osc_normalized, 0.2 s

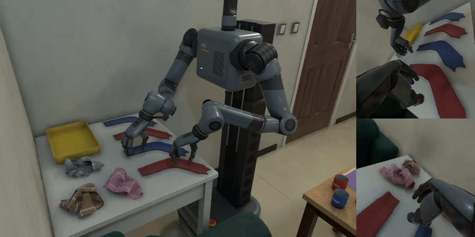R 541 51 859, 0 0 -100, 99 12 0, 37, tips 17 20 124, 26 74 125, 6 74 125, -15 74 121. L 399 201 860, 1 0 -100, -74 67 -1, 37, tips 17 -20 124, 26 -73 125, 6 -74 124, -15 -74 121. Base. Camera 859 926 1477, -45 -77 -46, -86 51 0

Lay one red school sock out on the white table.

[-0.047, 0.205, -0.104, 0.000, 0.000, 0.018, 0.23, 0.000, 0.000, 0.000, 0.000, 0.000, 0.000, 0.000, 0.000, 0.000, 0.000, 0.000, 0.000, -0.196, 0.024, -0.106, 0.001, 0.009, -0.173, 0.22, 0.000, 0.000, 0.000, 0.000, 0.000, 0.000, 0.000, 0.000, 0.000, 0.000, 0.000, 0.000, 0.000, 0.000, 0.000]
